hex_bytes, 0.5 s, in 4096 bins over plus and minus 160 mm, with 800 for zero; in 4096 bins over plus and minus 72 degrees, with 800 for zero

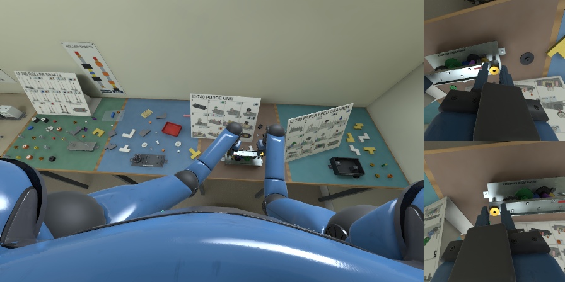R 287 807 379, 0 100 0, -100 0 -5, 28. L 100 807 390, -1 100 0, -90 0 43, 28. Base. Camera 1726, 0 87 50, 100 0 0

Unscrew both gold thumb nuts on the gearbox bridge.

7F97FC8017FB800802FF98008068078087FD80AFF7800800800
